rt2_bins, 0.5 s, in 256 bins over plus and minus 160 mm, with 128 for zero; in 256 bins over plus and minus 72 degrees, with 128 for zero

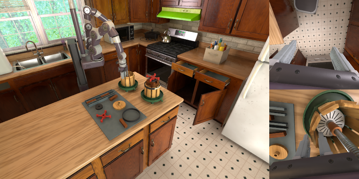R 263 -429 1071, 0 0 -100, 84 54 0, 26. L 320 186 1272, 0 -1 -100, 1 100 -1, 94. Base. Camera -99 -1649 1777, 30 77 -57, 92 -38 -3

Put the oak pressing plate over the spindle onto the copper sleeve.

0 126 126 152 128 128 128 185 128 128 128 128 128 128 0 128 128 128
